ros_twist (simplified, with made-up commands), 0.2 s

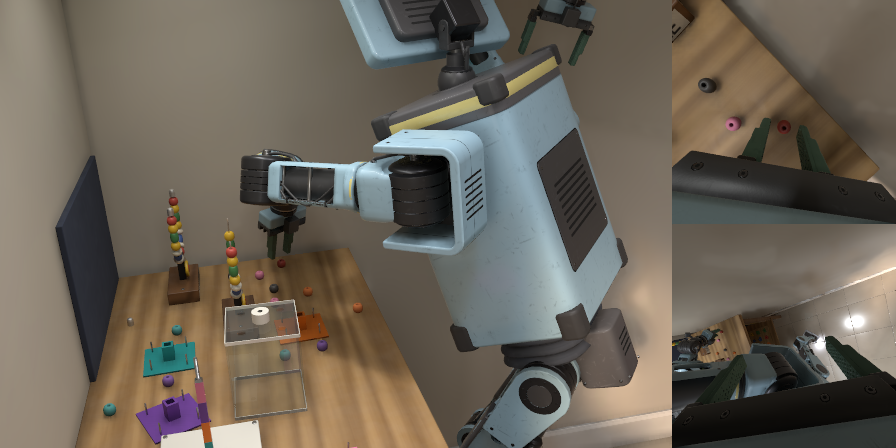R 31 -380 483, 35 0 -94, -77 -57 -28, 110. L 577 -48 45, 25 -6 -97, -27 -96 -1, 37. Base. Camera -442 1252 765, 51 -78 -37, -85 -52 -6

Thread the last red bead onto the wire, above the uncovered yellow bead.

right_twist: {linear: {x: 0.000, y: 0.000, z: 0.000}, angular: {x: 0.00, y: 0.00, z: 0.00}}
right_gripper: {position: 0.110}
left_twist: {linear: {x: 0.001, y: -0.007, z: -0.075}, angular: {x: 0.00, y: 0.00, z: 0.00}}
left_gripper: {position: 0.037}
cmd_vel: {linear: {x: 0.000, y: 0.000}, angular: {z: 0.00}}
